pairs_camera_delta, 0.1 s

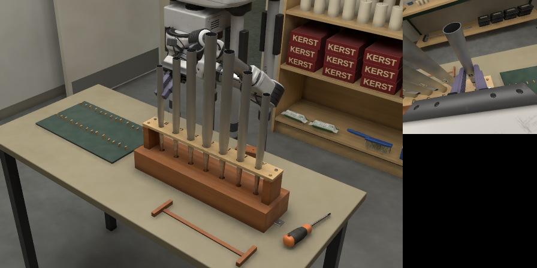R -120 -124 1498, -53 79 -31, -79 -33 52, 19. Base. Camera 933, 1 -86 -51

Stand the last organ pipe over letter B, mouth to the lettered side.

position x=+0 y=+0 z=+0 rotation rx=+0.0 ry=+0.0 rz=+0.1 grip=+13 | base forward=+0 left=+0 turn_left=+0.0
